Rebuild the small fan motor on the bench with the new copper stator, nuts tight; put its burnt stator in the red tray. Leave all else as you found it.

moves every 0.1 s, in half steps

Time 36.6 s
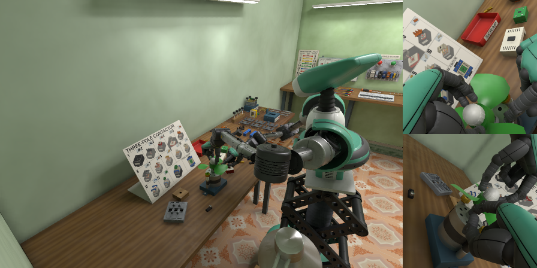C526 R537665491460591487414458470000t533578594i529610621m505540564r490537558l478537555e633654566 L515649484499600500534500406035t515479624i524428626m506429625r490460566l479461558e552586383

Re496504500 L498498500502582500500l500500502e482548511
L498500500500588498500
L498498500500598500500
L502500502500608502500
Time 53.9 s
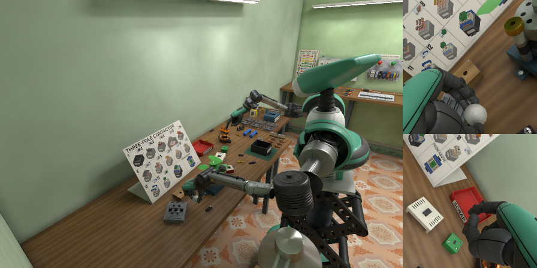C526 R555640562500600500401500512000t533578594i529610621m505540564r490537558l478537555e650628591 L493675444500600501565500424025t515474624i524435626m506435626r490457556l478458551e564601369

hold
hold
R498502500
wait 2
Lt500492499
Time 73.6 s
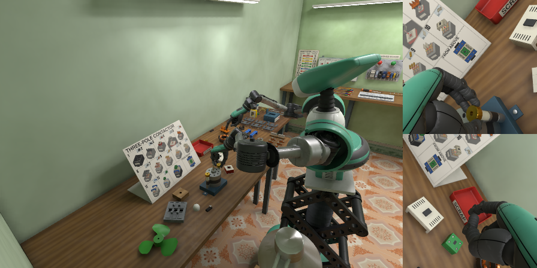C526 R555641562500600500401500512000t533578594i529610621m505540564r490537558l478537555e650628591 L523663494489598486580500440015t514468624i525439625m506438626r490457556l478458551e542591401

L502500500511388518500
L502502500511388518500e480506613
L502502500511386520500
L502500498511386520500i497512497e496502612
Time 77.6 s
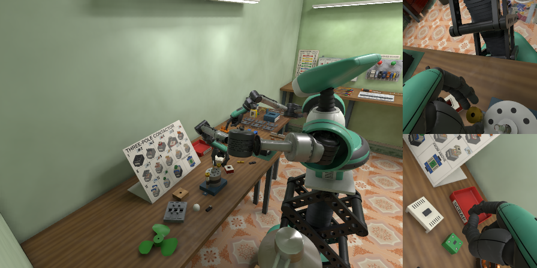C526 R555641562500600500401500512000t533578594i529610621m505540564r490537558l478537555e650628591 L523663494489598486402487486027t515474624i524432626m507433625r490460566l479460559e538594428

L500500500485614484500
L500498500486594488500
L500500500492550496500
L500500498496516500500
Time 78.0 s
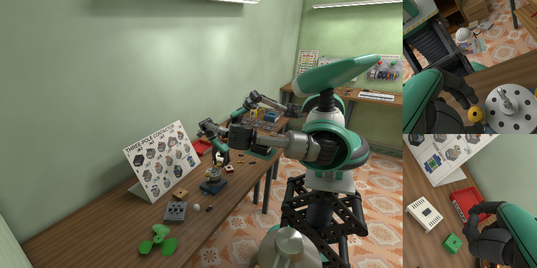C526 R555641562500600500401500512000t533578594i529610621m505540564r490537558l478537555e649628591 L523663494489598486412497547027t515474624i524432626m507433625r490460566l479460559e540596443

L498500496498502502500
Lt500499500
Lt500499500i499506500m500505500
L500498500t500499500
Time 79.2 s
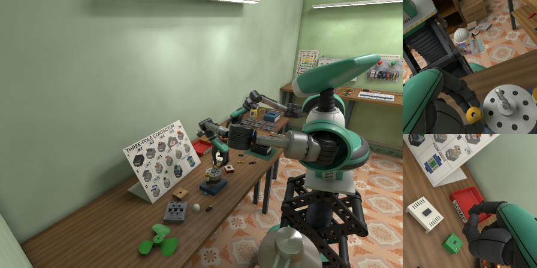C526 R555641562500600500401500512000t533578594i529610621m505540564r490537558l478537555e649628591 L523663493488598485412497547017t515472624i524441625m506440625r490460563l479460556e540595443

Lt501483495i498511496m500510496r500500497l501499498
Li498511497r500500497l501499498
L500498500502480504500m500509497r500500497l500499498e498494488
L500500500508438510500
L500500500512404514500r500499497l500500498e487490426
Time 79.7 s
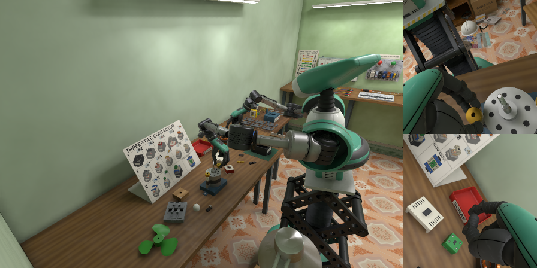C526 R555641562500600500401500512000t533578594i529610621m505540564r490537558l478537555e649628591 L523663493488598485405493530017t514472624i524442626m507440625r490460560l479459554e539595440

L500500500515390516500
L498500500515386518500t503483495i498509497l500499498
L498498500515386518500e504484388
L498498498515386518500t504482495r499499499l500499499
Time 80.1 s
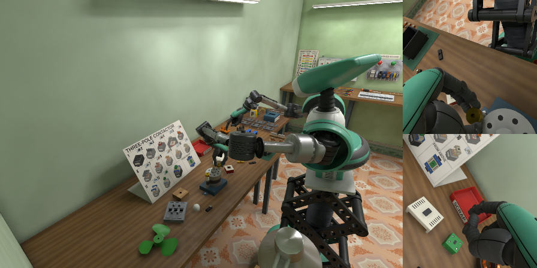C526 R555641562500600500401500512000t533578594i529610621m505540564r490537558l478537555e650628591 L523663494488598484414482453017t514473624i524443626m507440625r490459557l478458552e538592420

L496500498517386517500e521474399
L496500498515392516500
Re500498500 L498500496515402516500m499510496r500498499l500500499e524464439
L498504496512412514500
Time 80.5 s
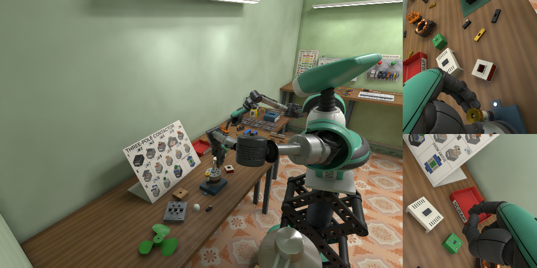C526 R555641562500600500401500512000t533578594i529610621m505540564r490537558l478537555e650628591 L523662494489598485465482408017t514472624i524442626m507439626r490458557l478458552e542586403

L498504496510418512500e515486465
L500504494508420512500e505516472
Re500500500 L500504494508420512500t504483495m499512494e501536480
L500504494508416514500
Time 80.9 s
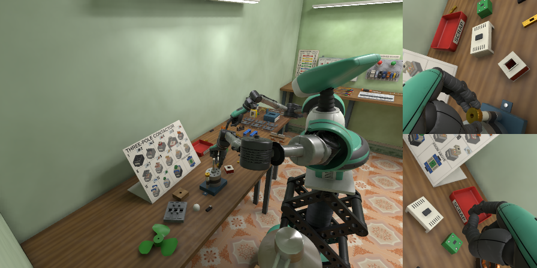C526 R555641562500600500401500512000t533578594i529610621m505540564r490537558l478537555e650628591 L523662494489598485529489405016t513471624i524442626m507438626r490457556l478458551e544587397

L500504494511410516500
L500504494511402516500
L500504494511394516500t504485496i498510496m499513494
L502504496511388518500
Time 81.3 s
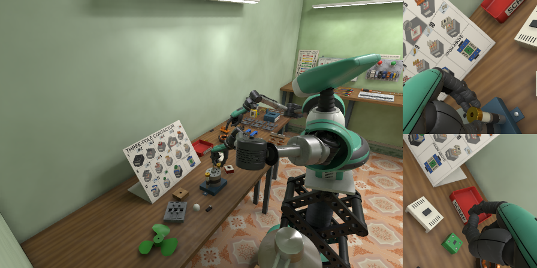C526 R555641562500600500401500512000t533578594i529610621m505540564r490537558l478537555e650628591 L523662494489598486583501445016t515470624i524441626m507438626r490457556l478458551e541590405

L502504496513386518500e478514605
L502504496513386518500
L504504496511386518500e494512610
L504502496511386518500e506484614
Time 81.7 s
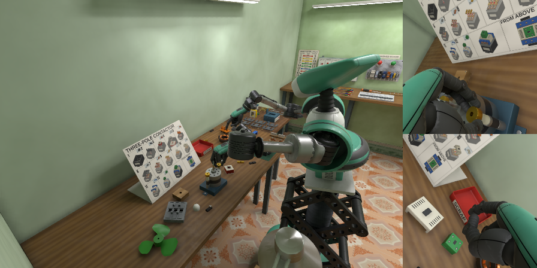C526 R555641562500600500401500512000t533578594i529610621m505540564r490537558l478537555e649628591 L522662494489599487596514522015t516470624i525441626m506438626r490457556l478458551e538593426

L506502496511386518500e518460611
L506502496511386516500t501487496i497511496e528452605
L504502498511386516500e531460591
L504500498508406514500
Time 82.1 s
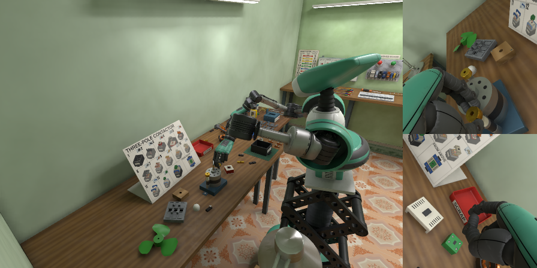C526 R555641562500600500401500512000t533578594i529610621m505540564r490537558l478537555e650628591 L522663494488598486548518586015t517470624i524440626m506439626r490457556l478458551e542585446

L506500500504450508500t499486496
L506500500500484502500
hold
Lt498486496
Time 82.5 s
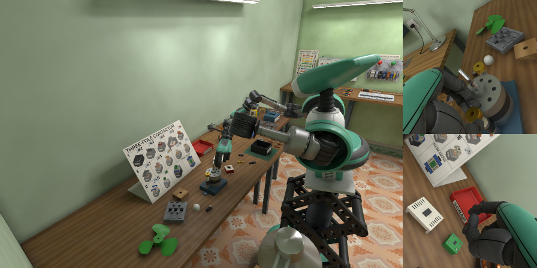C526 R555641561500600500401500512000t533578594i529610621m505540564r490537558l478537555e649628591 L522662494488598486527517595016t518470624i524441626m506440626r490457556l478458551e543586449

L504500500498502498500t498492498i499506498m500506497
L504500500498506498500t500499500i500501500m500501500
L504500500496524496500t500501500i500499500m500499500e502488496
L504500500492558492500t500502500i500499500m500499500
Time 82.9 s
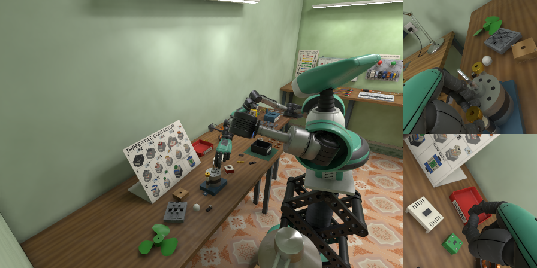C526 R555641562500600500401500512000t533578594i529610621m505540564r490537558l478537555e650628591 L522662494488598485533518593018t518471624i525439626m506438626r490457556l478458551e543585449

L502500498490588488500t499502500i499499500m500498500e499462468
L502500498487604484500t499502500i499499500m500498500
L500498500485610484500t500503500i499498499m500497500e500454440
L500498500485612484500t500501500
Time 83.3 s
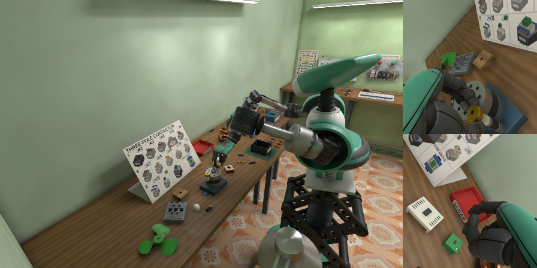C526 R555641562500600500401500512000t533578594i529610621m505540564r490537558l478537555e650628591 L523663494488598486586517548023t518474624i524436626m506436626r490457556l478458551e543577440

L502498500485612482500t500499500i500499499e495480402
L502500498485612482500t499498500i500496500m500497500r500501502l500501501e490510380
L500500498487612484500r500500503e494532370
L498500498487612484500m500498499e504536374
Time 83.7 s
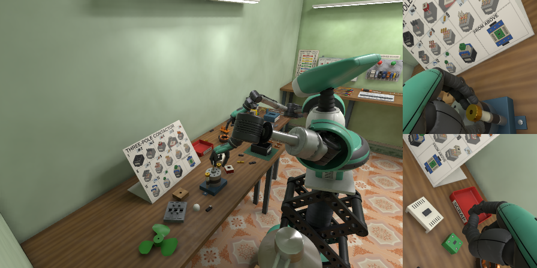C526 R555641562500600500401500512000t533578594i529610621m505540564r490537558l478537555e650628591 L523663494489598485595506469026t517473624i524432626m506432626r490457557l478459551e542577418

L498498498487608484500t499500500i500500499m500500499r500500503l501502505
L498498500489600484500i500501500r500503504
L498498500489592484500t499501500r500503504l501501503
L498500498490584486500r500501504l500500502
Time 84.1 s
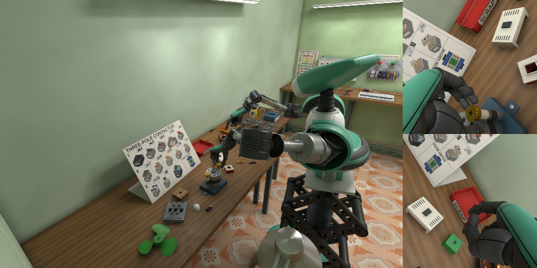C526 R555641562500600500401500512000t533578594i529610621m505540564r490537558l478537555e649628591 L523663494488598484549492413026t516473624i524432626m506432625r490460562l478461556e545580401

L496498500492578488500r500501503
L496498500494576488500t499500500r500500502l500500502
L498498500492578486500r500500502
L500500500490582486500l501500502
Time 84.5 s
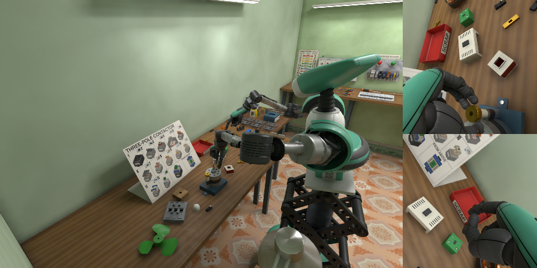C526 R555641562500600500401500512000t533578594i529610621m505540564r490537558l478537555e649628591 L523662493488598485502485401026t515474624i524433626m506432625r490460565l478461558e544584400

L500500502490588486500
L500500502489598484500e478532557
L500498502487608484500
L502498502487614484500e481518597
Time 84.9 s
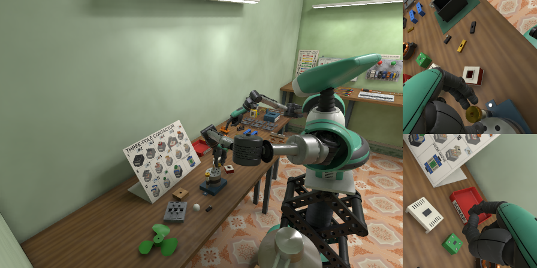C526 R555640561500600500401500512000t533578594i529610621m505540564r490537558l478537555e650628591 L522662494488598485433481429026t515474624i524433626m506432625r490460566l479461559e539590411

L502502500485614482500
L500500502485614484500
L500500500485614484500e504512608
L502500500485614484500
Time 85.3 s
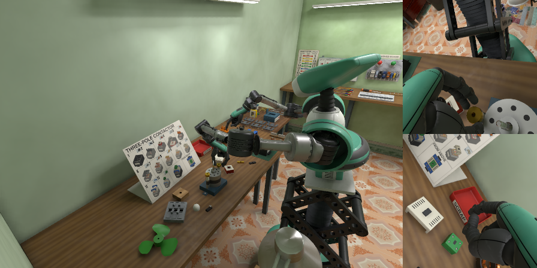C526 R555641562500600500401500512000t533578594i529610621m505540564r490537558l478537555e650628591 L523663494489598486401489502027t515474624i524433626m506432625r490460566l479461559e538594433

L500500500486600486500e515504586
L500500500490560494500
L498498498496522500500t500499500
hold
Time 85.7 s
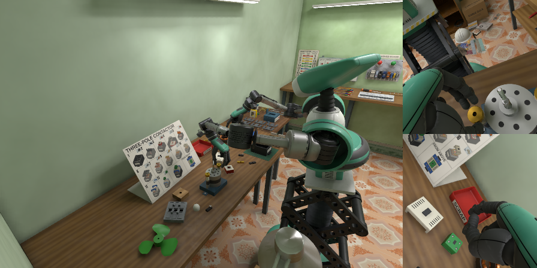C526 R555641562500600500401500512000t533578594i529610621m505540564r490537558l478537555e650628591 L523662494489598486412497547027t515474624i524433626m506432625r490460566l479461559e540595444

hold
hold
Li500502500m500501500
Lt500496500i500506500m500505500
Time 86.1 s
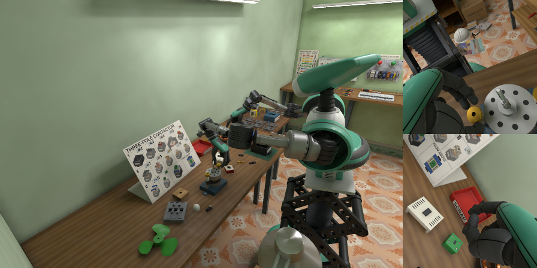C526 R555641562500600500401500512000t533578594i529610621m505540564r490537558l478537555e650628591 L523662494488598486412497547026t515474624i524434626m506433625r490460566l479461559e540595444

Li500506500
Lt500501500i500506499m500505500
Lt500501500i500507500m500505500
Li500501500m500505500
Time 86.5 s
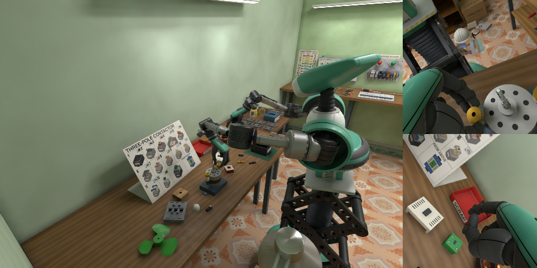C526 R555641562500600500401500512000t533578594i529610621m505540564r490537558l478537555e650628591 L523662494488598485412497547020t515474624i524439626m506439625r490460566l479461559e540595444

Lm500505500
Lt501494499i499505498m500501499
Lt501488497i499508497m500503497r500500497l500500498
Lt501487497i499509498m499505497
Lr500500497l501500497
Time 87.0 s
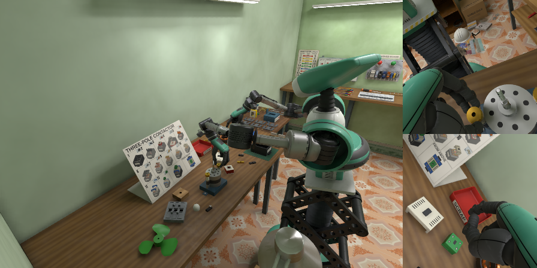C526 R555641562500600500401500512000t533578594i529610621m505540564r490537558l478537555e650628591 L523662494488598486412497547017t515472624i524440626m506440625r490460564l479461558e540595443

Lr500500497
Li498508497r500500497l501499498
L500500500504468506500r500500497l500500498
L500500500508424512500e490496442
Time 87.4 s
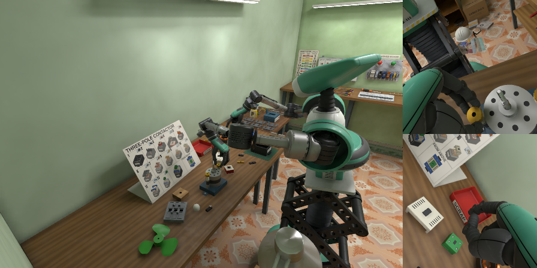C526 R555641562500600500401500512000t533578594i529610621m505540564r490537558l478537555e650628591 L523662494488598485409495540017t514472624i524440626m506441625r490460561l479460555e540595442

L500500500513396516500t502488497r500500497l500500498
L498500498515388516500t503486496i498509497m500505498l500499498e491488402
L498500498517386515500t504484496m500506498r500499498l500499498
L498500498515386516500t504483495i498510497m500507497r500499498e508478388
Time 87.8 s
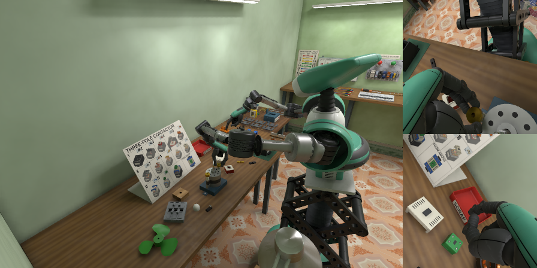C526 R555641562500600500401500512000t533578594i529610621m505540564r490537558l478537555e650628591 L523663494488598485408483466017t513472624i524441626m506441625r490460558l479460552e538593423

L498500498515386516500l500499499
L498500496515386518500r499499499l500499499
L500500496515394518500t505483495e523470421
L500500496513406516500
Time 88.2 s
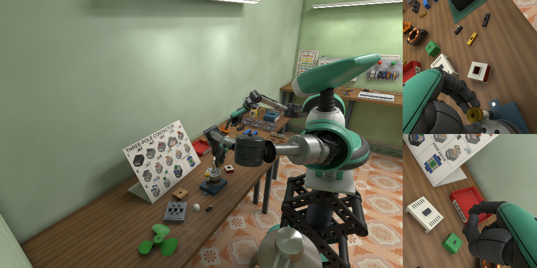C526 R555641562500600500401500512000t533578594i529610621m505540564r490537558l478537555e650628591 L523662494488598485462481409017t513472624i524440626m506440625r490459557l478459551e542588405

L502502494510416514500r500498499
L502502494510420512500e513494468
L504502494510420512500e503524472
Re500500498 L504502494508420512500e497536484
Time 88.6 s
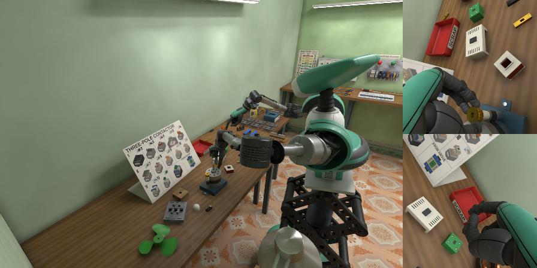C526 R555641562500600500401500512000t533578594i529610621m505540564r490537558l478537555e649628591 L523662494489598486520488403017t513471624i524440626m506440625r490457556l478459551e544586398

L504502496508414514500
L504502496510408514500t506485496i498512496
L504502498511400516500
L504502498511392516500
